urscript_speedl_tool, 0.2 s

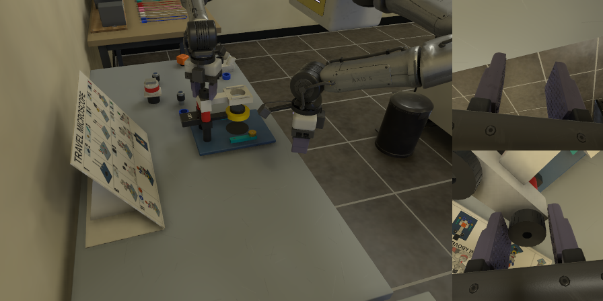R -68 500 879, 0 100 0, 95 0 -32, 41. L 187 535 683, 0 100 0, 19 0 98, 44. Base. Camera 694, 0 64 77, 100 1 0

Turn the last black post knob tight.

speedl(in_tool([0.002, 0.001, 0.001, 0.00, 0.00, -0.02]), a=5) # right
rq_move(179) # right
speedl(in_tool([0.000, 0.000, 0.000, 0.00, 0.00, 0.00]), a=5) # left
rq_move(137) # left
set_base([0.000, 0.000, 0.00])
